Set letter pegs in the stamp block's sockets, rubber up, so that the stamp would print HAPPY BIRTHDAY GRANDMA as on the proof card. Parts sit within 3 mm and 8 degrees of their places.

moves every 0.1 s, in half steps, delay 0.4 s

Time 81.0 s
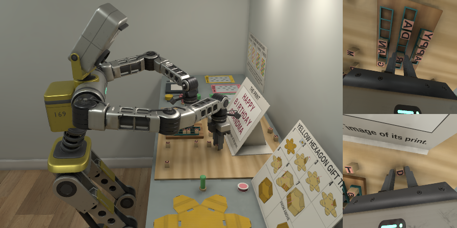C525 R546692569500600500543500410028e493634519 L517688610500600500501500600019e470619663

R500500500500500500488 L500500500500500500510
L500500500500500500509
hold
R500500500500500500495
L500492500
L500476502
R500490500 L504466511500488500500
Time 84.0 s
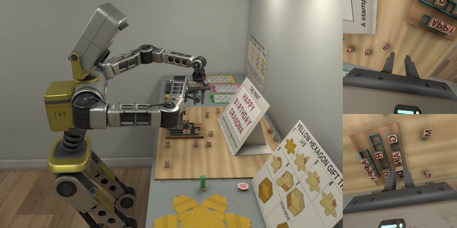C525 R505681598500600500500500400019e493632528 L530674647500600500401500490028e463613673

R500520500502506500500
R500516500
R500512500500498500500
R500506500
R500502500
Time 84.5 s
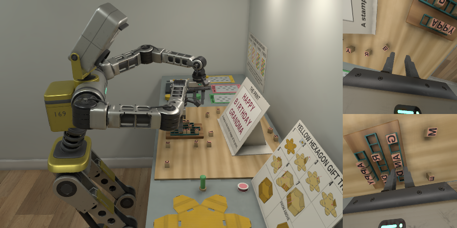C525 R505687598500600500498500400019e493635527 L530674647500600500401500490028e463613673

hold
hold
R500500500500500500510
R500500500500500500509
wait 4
R500492500 L502502491
R500476498 L506504472
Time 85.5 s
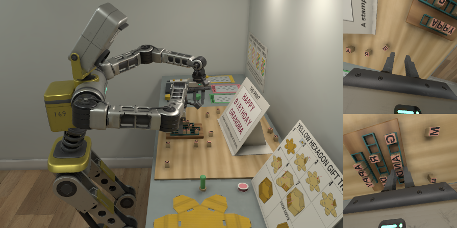C525 R505688598500600500499500400026e493636527 L530674647500600500401500490028e463613673

R499466484500502500500 L514510442
R496466460500506500500 L522516410
R491470430500510500500 L525520386
R488472404500514500500 L527520378
R488474392498516500500 L527520378
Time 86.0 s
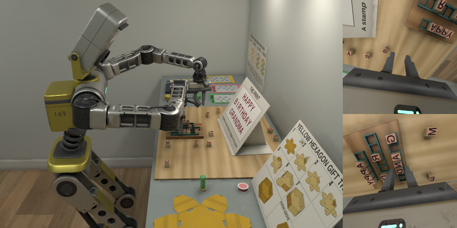C525 R505684597500600500498500400028e493634526 L532675641500600500401500490028e466614670

R487474390498516500500 L528520382
R488478406500512500500 L524522399
R490486435500510502500 L516526429
R495492464 L508524461
R499498486 L503516487
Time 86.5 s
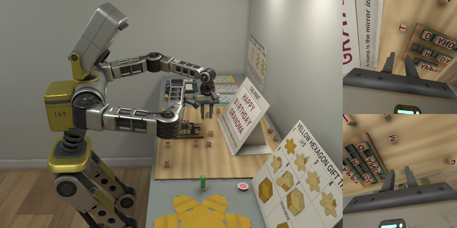C525 R502677573501600500486500401028e491631502 L539681609499600500401499490028e477619644

L502506500
R500500500
hold
L500500500
hold
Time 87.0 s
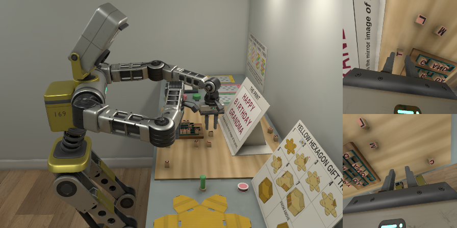C525 R501674563500600500481500402028e488630493 L541686599500600500401500490028e478623633

hold
L500514500500498500500
L500526500
L500532500500498500500
L500526500
L500516500
L500506500500500500488
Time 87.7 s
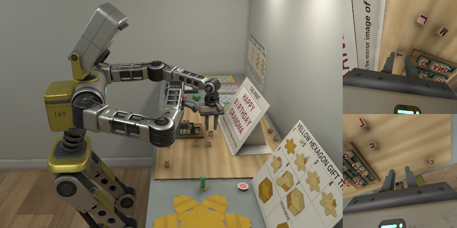C525 R501674563500600500482500402028e489630493 L541689599500600500401500489028e478624633

L502502500
hold
L500500500500500500495
L500498500
L500484500
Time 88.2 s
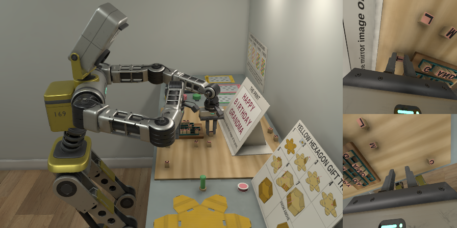C525 R501674563500600500482500402028e489630493 L541692599500600500401500488019e478626632

L498464500500496500500
L487446505500482500500
L471440510500462500500
L453458518500434500500e487448566
L437482523498410500500
L430498527498400500500
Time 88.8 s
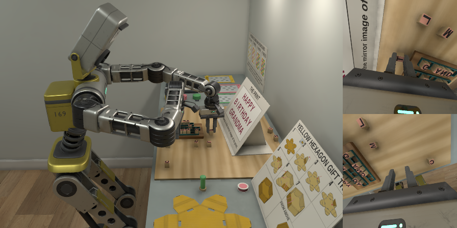C525 R501674563500600500482500402028e489630493 L541687599500600500401500486019e478622635

L428500527498396502500
L430500527500398502500
L434500524500404502500
L449504519500426502500
L468504511500452500500
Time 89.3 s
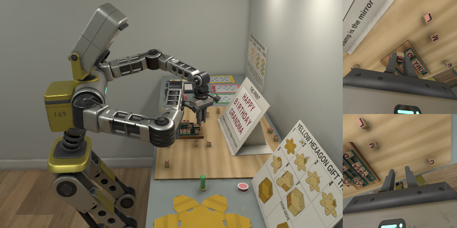C525 R501674563500600500482500402028e489630493 L526680605501600500435500424019e473611655

L485506505500476500500
hold
L500504500
hold
hold
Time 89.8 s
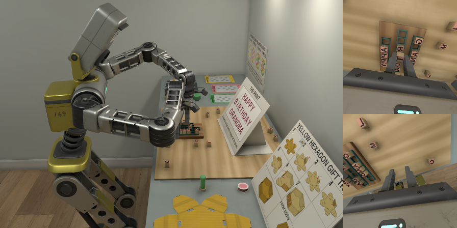C525 R501674563500600500482500402028e489630493 L513680610500600500497500400019e468607664

hold
hold
L500516500
L500532500
L500530500500496500500
L500520500500494500500
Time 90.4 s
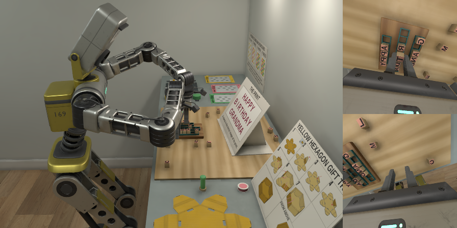C525 R501674563500600500482500402028e489630493 L512681610500600500498500400019e468607664

L500514500
L500512500500502500500
L500508500
hold
hold
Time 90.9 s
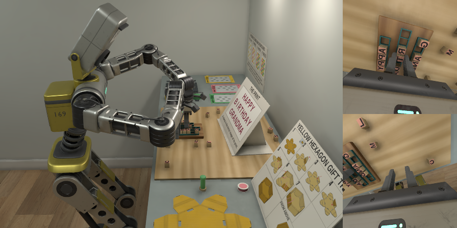C525 R501674563500600500482500402028e489630493 L512687610500600500501500400019e469611663

L500500500500500500510
L500500500500500500509
hold
hold
R502502502 L500498500
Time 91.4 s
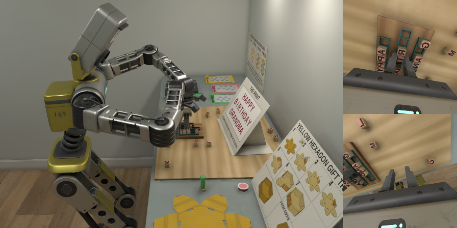C525 R501674563500600500482500402028e489630493 L512688610500600500500500400029e469611663

R519508512 L500484500
R540516526 L499470506
R571526544 L501468533e484478520
R592536558 L503474563
R581540553 L505482591
R554538536 L507486613
R528524517 L508486623
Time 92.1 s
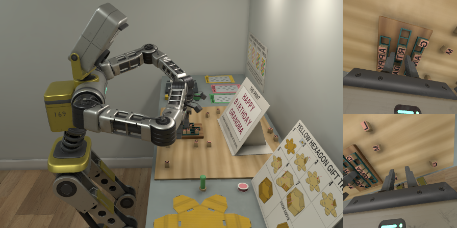C525 R507677567500600500482500402028e491631499 L512684611500600500500500400028e467608665

R509512504 L508486625
R500504500 L506488625
L506488624e457502540
L506488624
L508488623
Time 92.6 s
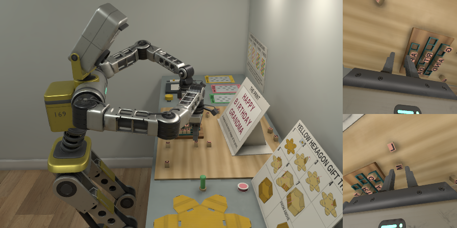C525 R522685577500600500482500402028e493634511 L514679639500600500500500400028e455609681

L507488621
L507488613
L504492587
L503496554
L503496526
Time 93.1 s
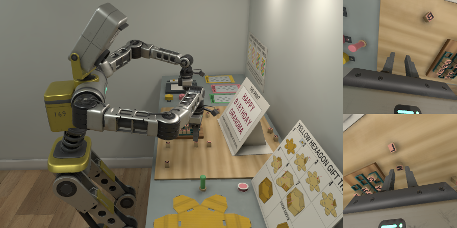C525 R522686577500600500482500402028e493634511 L516676673500600500500500400028e446611690

hold
hold
hold
R502514500
R502528502500502500500
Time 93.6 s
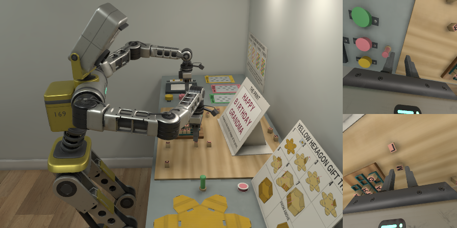C525 R522686576500600500482500402028e493634511 L517674690500600500500500400028e445612691

R500532502
R500526500
R500516500
R500508500
hold
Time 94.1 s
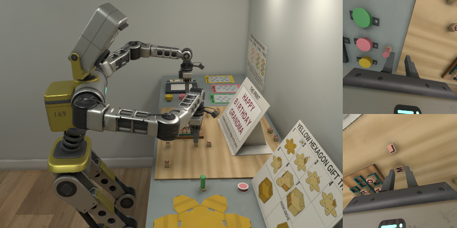C525 R523689577500600500481500402028e492636511 L517674690500600500500500400028e445612691

hold
R500498500500500500488
hold
hold
R500500500500500500495
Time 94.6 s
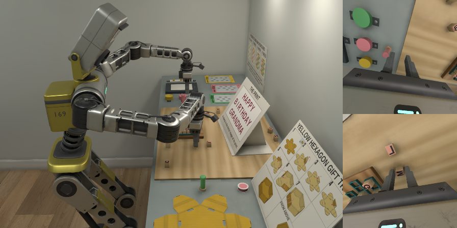C525 R522693577500600500481500402028e492637511 L517674689500600500500500400028e445612691

R500498500
R500484500
R498464502
R486446513500496500500
R471442529500492500500
R451460549500488500500
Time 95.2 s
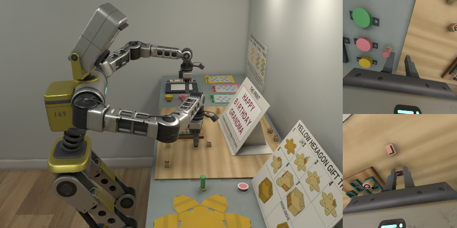C525 R522691577500600500481500402019e492637511 L517674689500600500500500400028e445612691

R436482565500484500500
R429496570498482500500
R432500567500484500500
R448502552500488500500
R466504534500492500500
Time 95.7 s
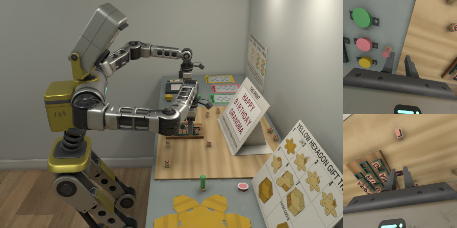C525 R513680586500600500489500401019e493632517 L517674689500600500500500400028e445612691

R485506515500496502500
R495506505
R500504500
hold
hold
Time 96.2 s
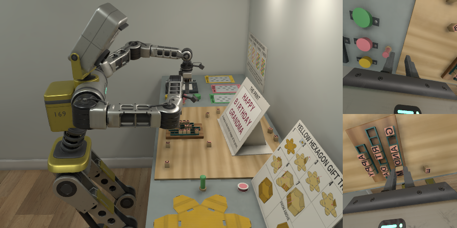C525 R501681598500600500499500400019e493632527 L517674689500600500500500400028e445612691

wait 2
R500516500500498500500
R500532500
R500530500500502500500
R500520500502506498500
R502514500
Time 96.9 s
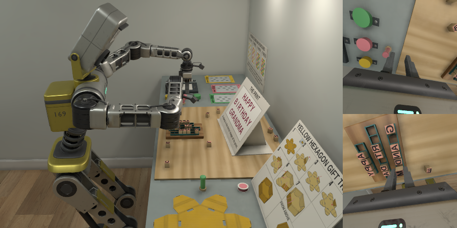C525 R501682599500600500500500400019e493633527 L517674689500600500500500400028e445612691

R500512500500498500500
hold
R500502500
R500500500
hold
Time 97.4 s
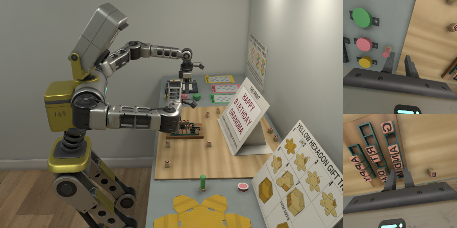C525 R501688598500600500498500400019e493636527 L517674689500600500500500400028e445612691

R500500500500500500510
R500500500500500500509
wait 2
R500498500 L496500501
R500484500 L484500501500494500500
R503468493 L466500505500484500500
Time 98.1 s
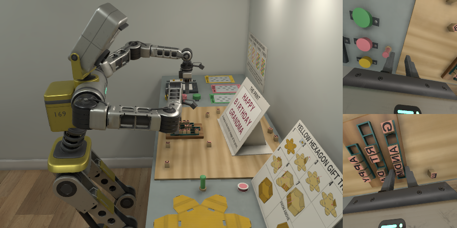C525 R501688598500600500499500400028e493636527 L517674689500600500500500400028e445612691

R509464476 L437500511500472500500
R517468456 L412500517500464500500e417500542
R526470431 L401500517500460500500e404508541
R533474413 L405500514500460500500e405514532
R536476409 L427502511498468500500e427518522
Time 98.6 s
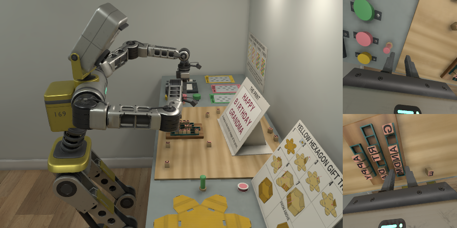C525 R502683596500600500499500400028e493634525 L509674691500600500511500401028e437612695

R533476413 L453500508498480502500
R525482433 L477500505500490502500
R516490458
R508494480
hold
